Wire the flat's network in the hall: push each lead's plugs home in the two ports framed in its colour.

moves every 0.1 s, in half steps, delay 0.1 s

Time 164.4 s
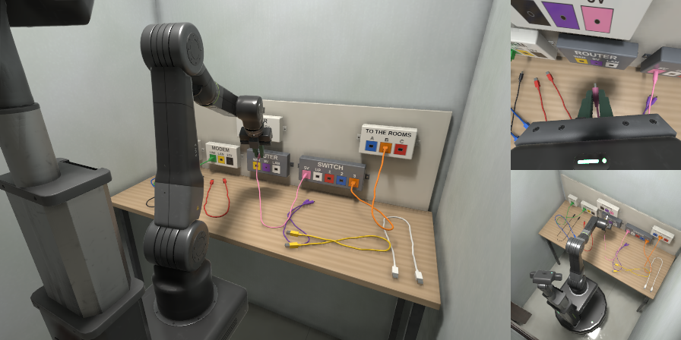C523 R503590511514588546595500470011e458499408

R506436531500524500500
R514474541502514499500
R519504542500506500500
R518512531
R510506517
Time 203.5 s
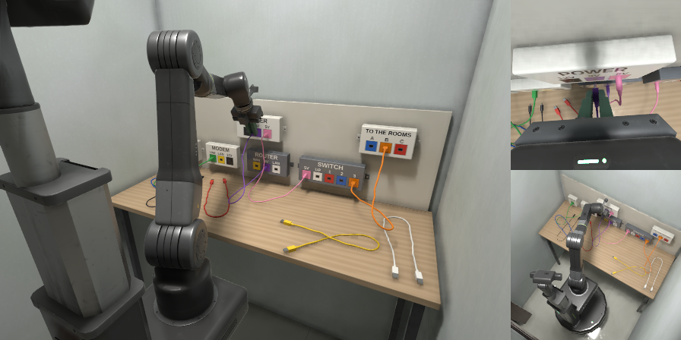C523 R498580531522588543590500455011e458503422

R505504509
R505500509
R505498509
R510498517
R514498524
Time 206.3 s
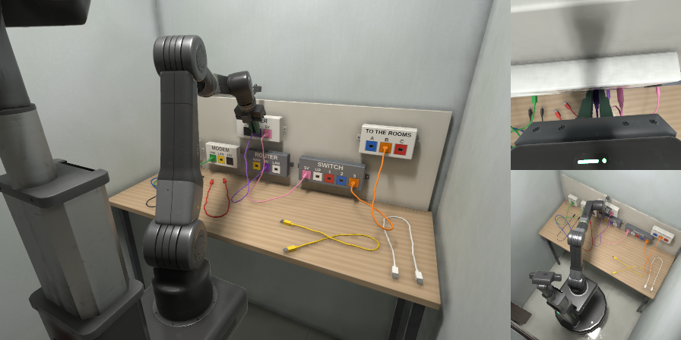C523 R500581535521589541589500455011e459505427

R500500496
hold
R501500497
hold
hold
R501500497500500500513
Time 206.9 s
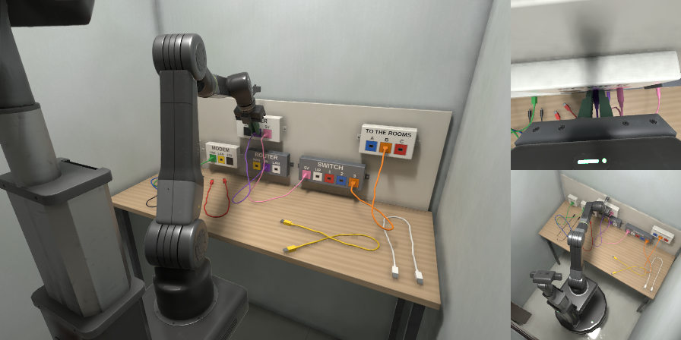C523 R500581535522587543590500456011e459504426

hold
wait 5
R499498498
hold
hold
R494486490
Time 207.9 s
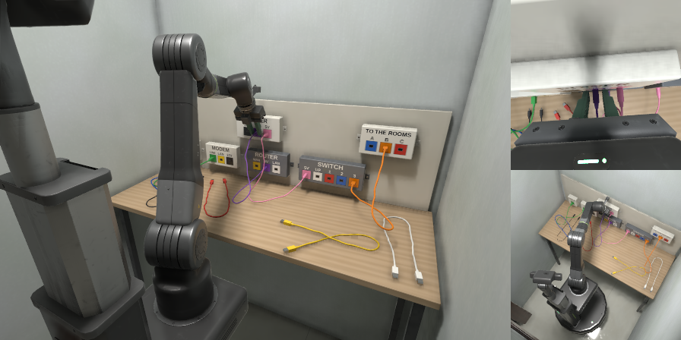C523 R500581535522588543590500456024e459504426

R488474479500500500506
R475466464500496500500
R458468455499490498500
R435492454498476497500
R419526458496466493500
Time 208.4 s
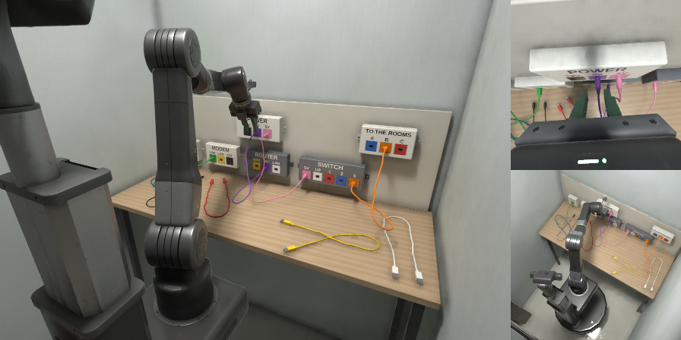C523 R493574527520587544592499461030e455500414

R415556475496460493500
R419578490496458493500
R430592507496460493500
R443598521498462492500
R454600533499464494500
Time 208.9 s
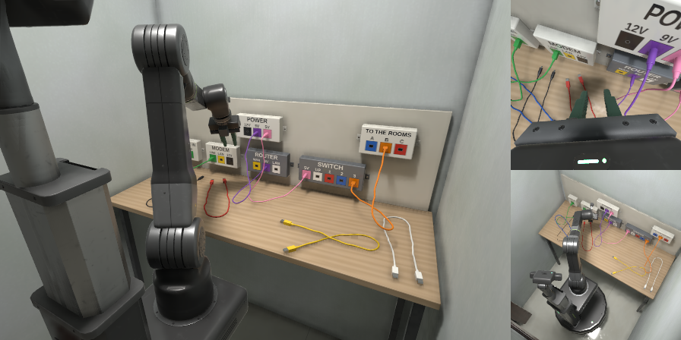C523 R471594524509588547600490498030e452501418

R464600538500470496500
R476596539500478496500
R486586536501484497500
R491562525500490500500
R496538514
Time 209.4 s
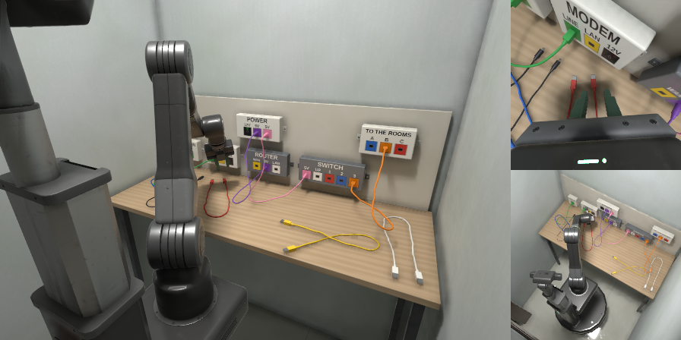C523 R464620535502588547597486521030e450509438

R499516503
hold
R501498497
hold
R502500499
R502508503500500504500
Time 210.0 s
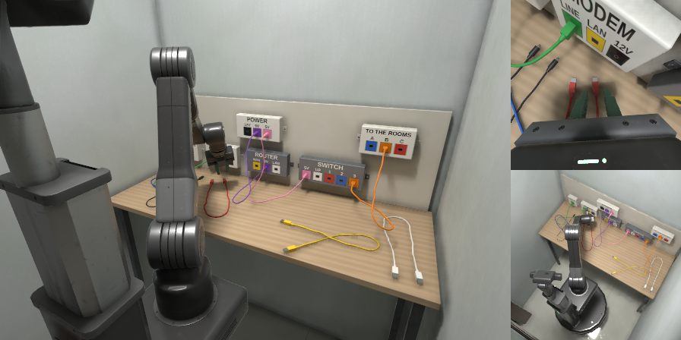C523 R463624536502588547597486522030e450511441

R501518511499500510500
R503532517497500515500
R504540519498500517500
R504538511499500514500
R502530503
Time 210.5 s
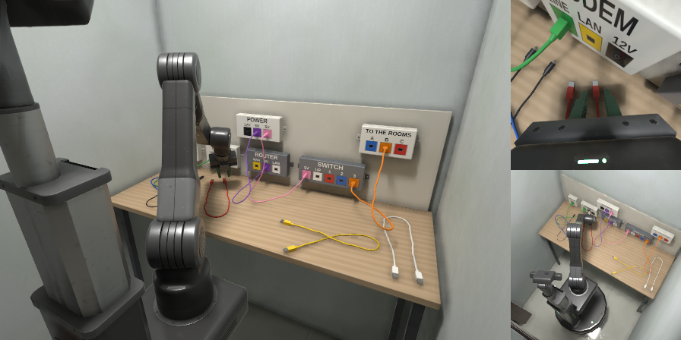C523 R464632540492589546598498522030e453516449

R500522500
R499516498
hold
R501500497
R501498497500500500470
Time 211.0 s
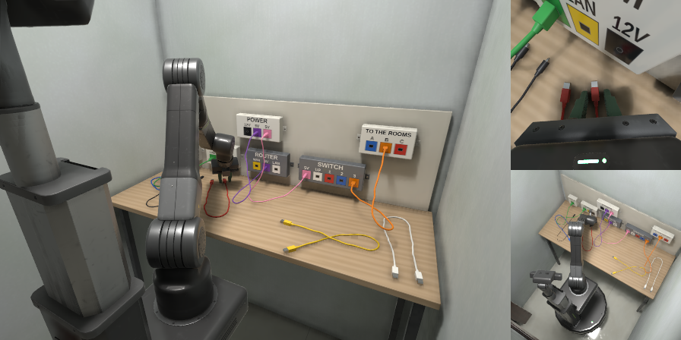C523 R464637540490588546598500522030e454517452

hold
hold
hold
hold
hold
hold
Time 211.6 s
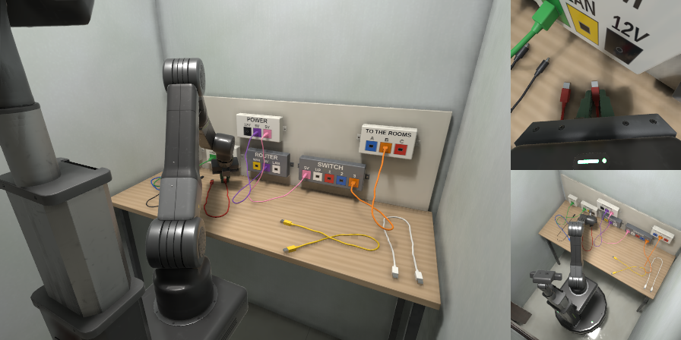C523 R464637540490588546598500522013e454517452

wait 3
R502482495
R501460490
R500434479
R493416467500502500500
R482408448500504500500
R473408432500504500500
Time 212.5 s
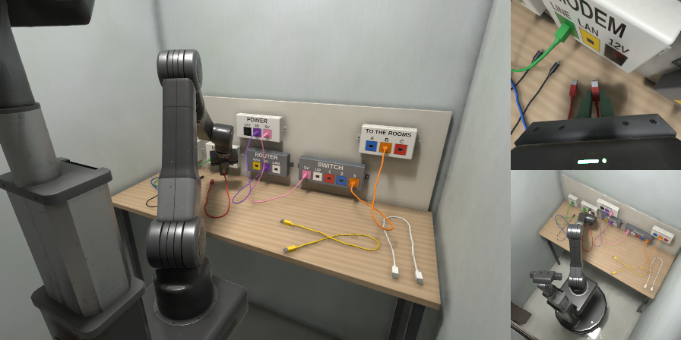C523 R463621535491588546598500521013e452508436

R470408425500506500500
R469408424500508500500
R476408429500510500500
R491408434498514501500
R517412440498516501500
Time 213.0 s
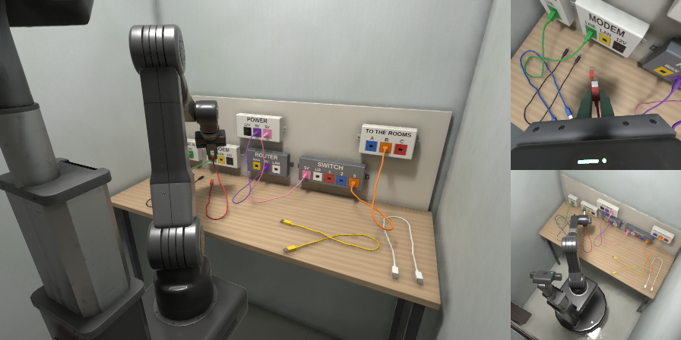C523 R455596515495588547599499513013e451499404

R543418442500516500500
R559418437500516500500
R566420433500516500500
R573428438500514500500
R582440449500514500500
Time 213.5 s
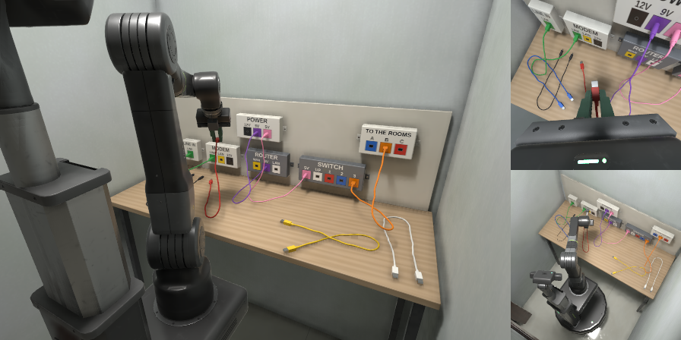C523 R469573498501588547600500498013e453498380

R599466465497514499500
R614490475497512499500
R619502470499512498500
R617504455501512497500
R608506435499512498500
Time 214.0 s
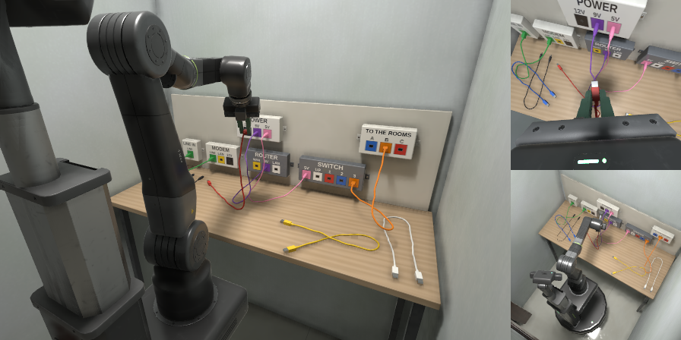C523 R498567487507588547599500486013e449498380

R598508422500512500500
R587510414500510500500
R577518413499510498500
R577540436499512498500
R578564468497512499500
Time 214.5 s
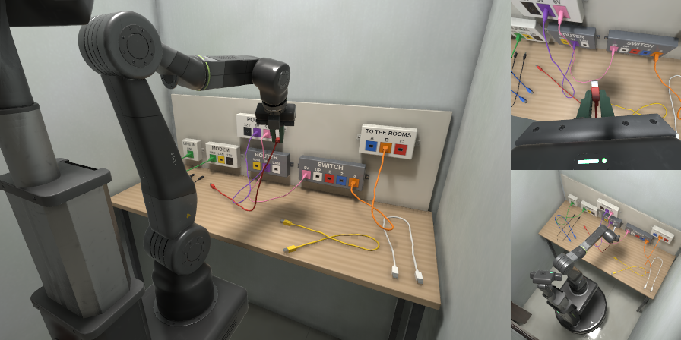C523 R522570465511588546597500476013e446498381

R583584492497512499500
R585592508499514498500
R583594517499514498500
R579592527500514500500
R574584546502514499500
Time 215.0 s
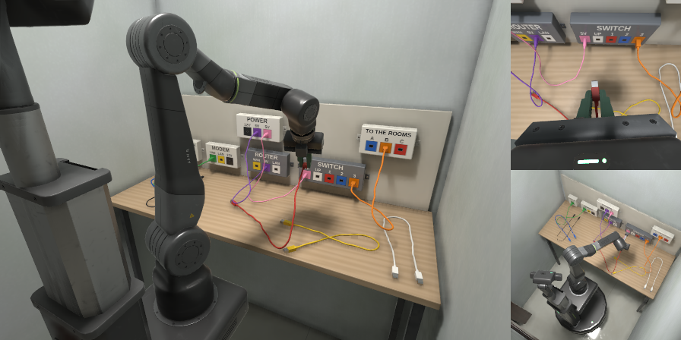C523 R544593465517589543593500464013e466499400

R567576566501512497500
R557570578499510498500
R552564581500508500500
R543552572502506499500
R532540560
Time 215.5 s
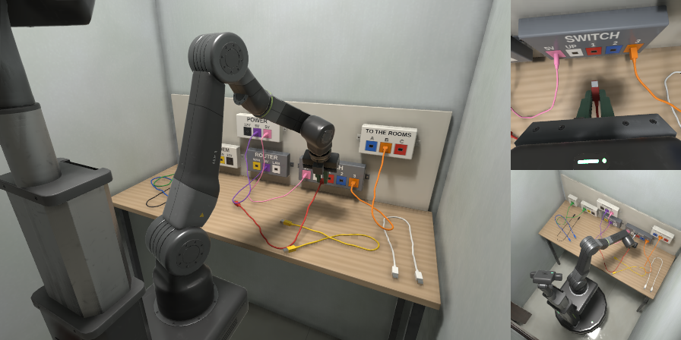C523 R561613483521589541589500455013e486508421

R519522542
R509506525
R503498510
hold
hold
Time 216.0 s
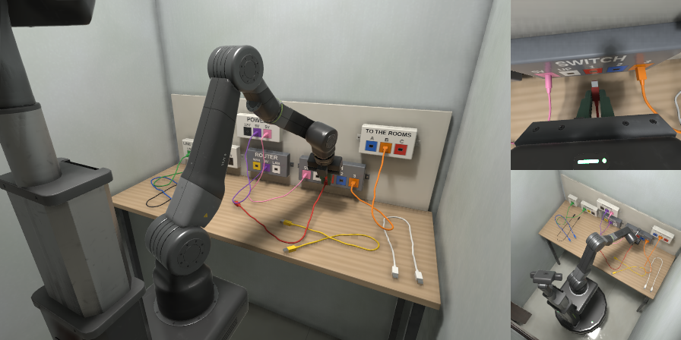C523 R566617492522588542589500454013e490511426

hold
hold
hold
R497498499
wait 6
R502498508
R504500516
R504500516
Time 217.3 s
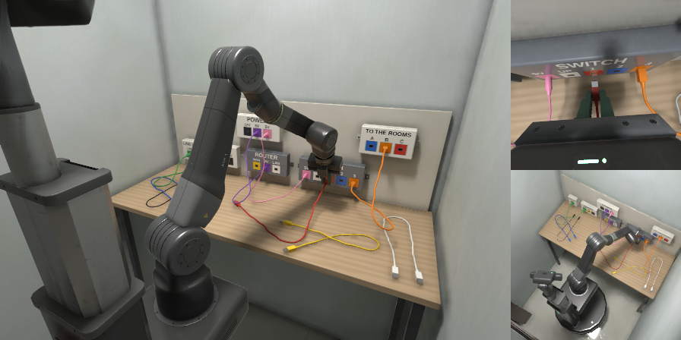C523 R566618493521588542589500454013e490512427

R504498511
R503500510
R504502511
R504500511
R505498513
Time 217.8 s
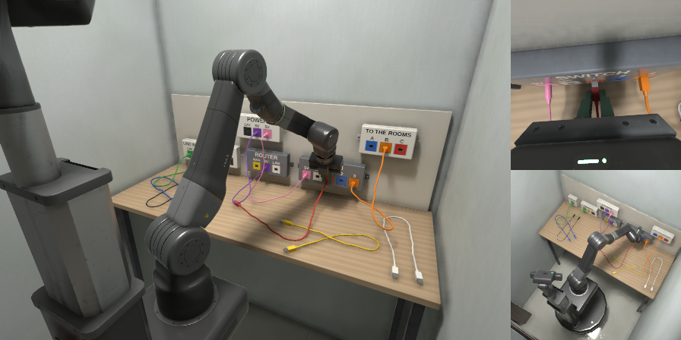C523 R568618497521588542589500454013e492513430

R510498522
R514498529
R512498525
hold
R504498507
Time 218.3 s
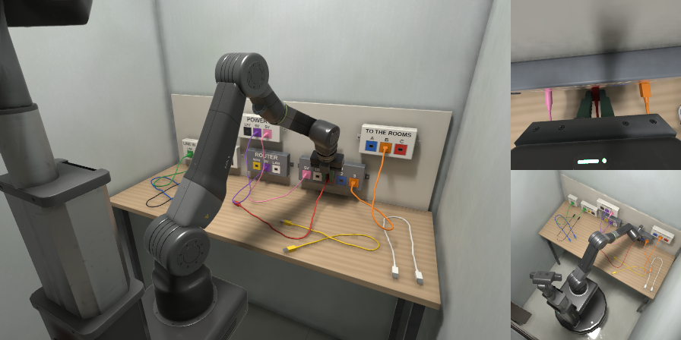C523 R569618499520589540589500454013e493515432

R498498497
R497498495
hold
R496498497
hold
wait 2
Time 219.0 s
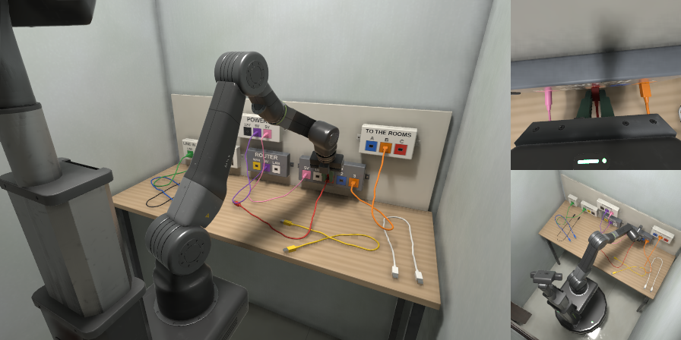C523 R569618499522588542589500454013e492514431

R496498497500500500511
hold
hold
hold
hold
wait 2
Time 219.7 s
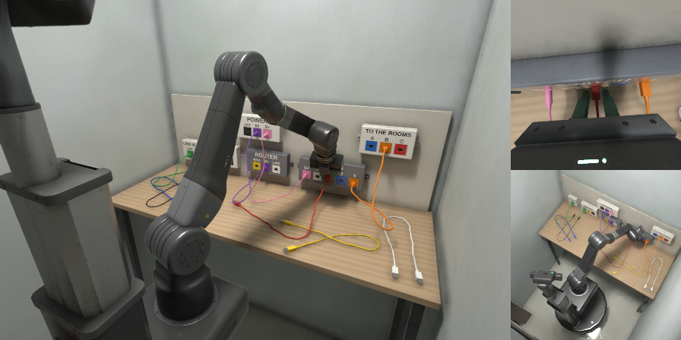C523 R569618499522588542589500454024e492514431

hold
R494486490
R486472478500498500497
R468462463498490501500
R448464451496480500500
R423480445494464501500
R400500441492448502500
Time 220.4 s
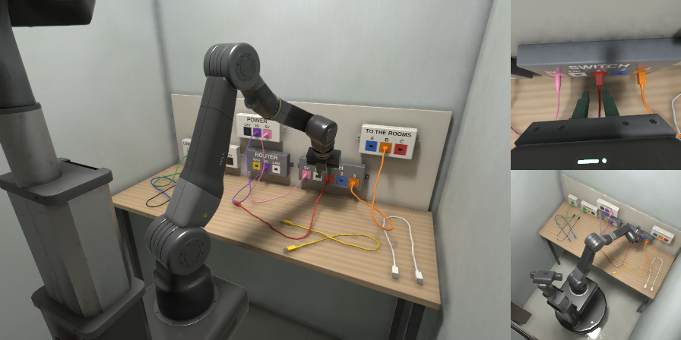C523 R560611490517589542594499465021e484507420

R391510440490440503500
R386512440489438501500
R385514443489438501500
R385514443488436500500
R384514444487436498500
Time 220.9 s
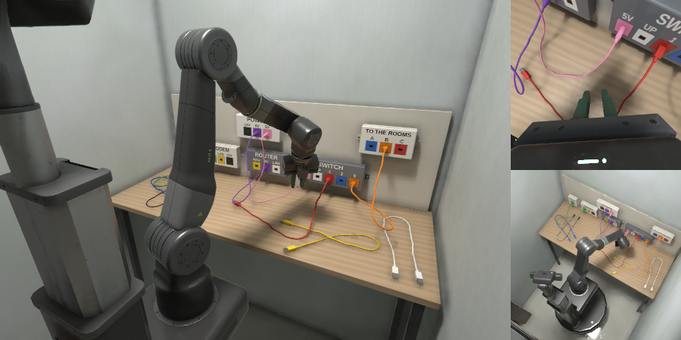C523 R530614474493593536598499521021e472501410

R387518446489438497500
R404528455492448498500
R428536465494460497500
R459538480495476498500
R483534491498490501500
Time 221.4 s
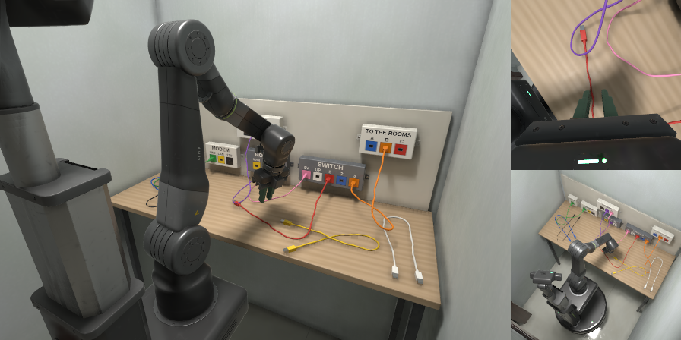C523 R504621462482596522577499564021e465500406

R496520497
hold
hold
hold
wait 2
R501500502
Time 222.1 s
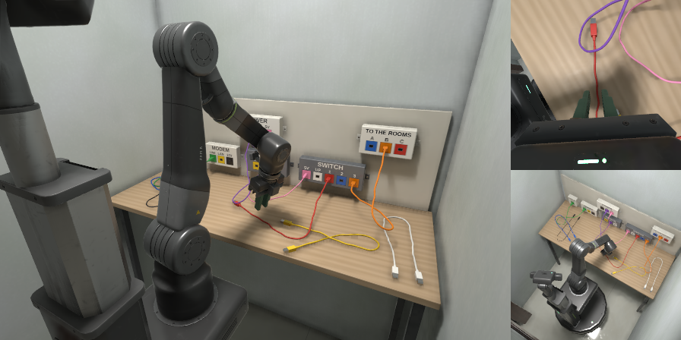C523 R503625461481596522575500566021e466500408

hold
hold
hold
R496510505500502500500
R491520512500506500500
R489530518500506500500
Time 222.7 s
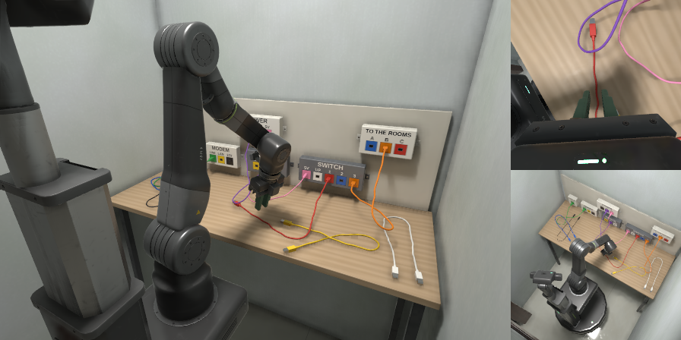C523 R503627462481596522576500565021e467501410

R489536518500506500500
R492538511
R497532504
R500522500
R499516498
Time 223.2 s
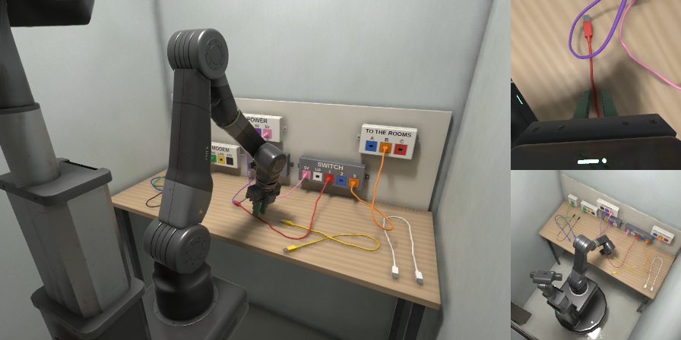C523 R501636466482596522578500562021e472503418

R499508498
hold
hold
R499498498500500500479
hold
hold
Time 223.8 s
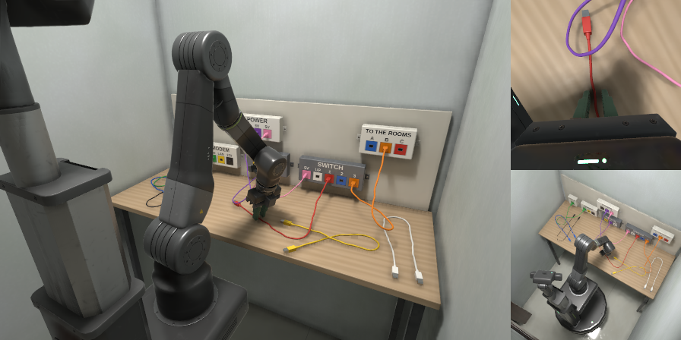C523 R501637465482596522578500562015e472504419

R500500500
hold
hold
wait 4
R499490494500496500500
R499482487500490500500
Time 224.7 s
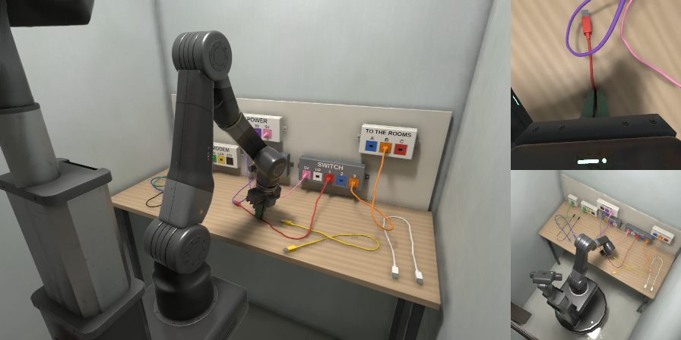C523 R501637465482596522578500563004e472503418

R501478469500478500500
R502480455500466500500
R498486448500458500500
R492494449500454500500
R478506457500454500500
